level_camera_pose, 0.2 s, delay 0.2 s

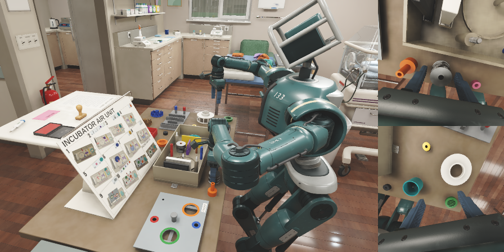R 160 473 1281, 0 100 0, -27 0 96, 72. L 110 594 762, 0 100 0, 24 0 97, 60. Base. Camera 630, 1 45 89, 100 -2 0
R540618570500600500473500596072 L527648441500600500524500597060 B500500500

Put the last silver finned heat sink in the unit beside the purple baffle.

R540618570500600500474500596072 L527649441500600500524500597034
